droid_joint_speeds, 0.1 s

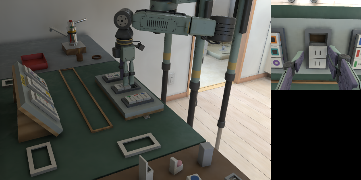R joints -101 96 79 135 -102 -94 -36, 508 180 78, 0 0 -100, -2 100 0, 53. Torso joints 611. Base. Camera 891 1087 540, -38 -80 -47, -90 43 0

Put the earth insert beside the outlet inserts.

[0.67, 0.19, 0.06, -0.30, -0.08, 0.10, -0.63, 0.56, -0.002, 0.000, 0.000, 0.00]
